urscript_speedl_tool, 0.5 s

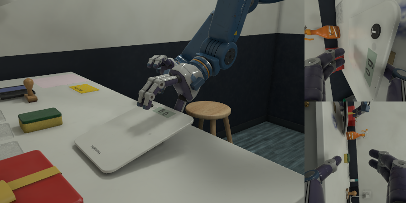R 2 187 848, -49 -2 -87, 1 -100 2, 56, tips 0 -38 146, 12 36 147, -12 36 146. L -4 205 560, -71 49 -51, 39 87 28, 49, tips 0 37 144, 12 -29 146, -12 -29 146. Camera 269, 0 30 95, 100 1 0

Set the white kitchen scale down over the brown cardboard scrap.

speedl(in_tool([0.000, 0.000, 0.000, 0.00, 0.00, 0.00]), a=5) # right
rq_move(140) # right
set_thumb([0.000, 0.000, 0.000]) # right
set_index([0.000, 0.000, 0.000]) # right
set_middle([0.000, 0.000, 0.000]) # right
speedl(in_tool([0.000, 0.031, -0.029, -0.17, 0.00, 0.00]), a=5) # left
rq_move(172) # left
set_thumb([0.000, -0.009, 0.001]) # left
set_index([0.000, 0.000, 0.000]) # left
set_middle([0.000, 0.000, 0.000]) # left
